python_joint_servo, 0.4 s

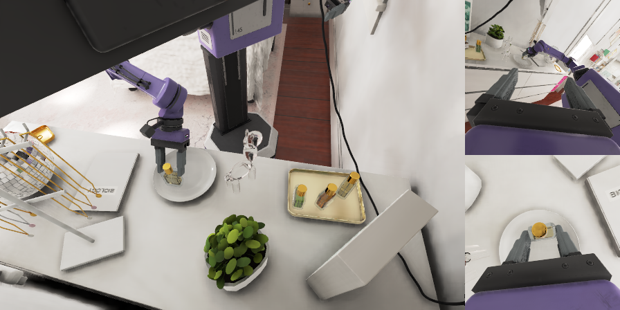R joints 125 94 51 113 28 88 45, 493 -533 67, 41 -41 -82, -71 -71 0, 52. L joints 145 95 45 141 154 46 -61, 347 107 291, 10 -99 -7, -93 -11 35, 94. Torso joints 665. Camera 918 -541 619, -53 27 -80, 53 85 -7
right.servo_j([2.185, 1.638, 0.898, 1.977, 0.486, 1.537, 0.781])
right.gripper.move(0.052)
left.servo_j([2.523, 1.665, 0.791, 2.457, 2.694, 0.794, -1.059])
left.gripper.move(0.094)
torso.move(0.665)

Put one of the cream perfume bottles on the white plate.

right.servo_j([2.183, 1.639, 0.897, 1.977, 0.485, 1.534, 0.784])
right.gripper.move(0.063)
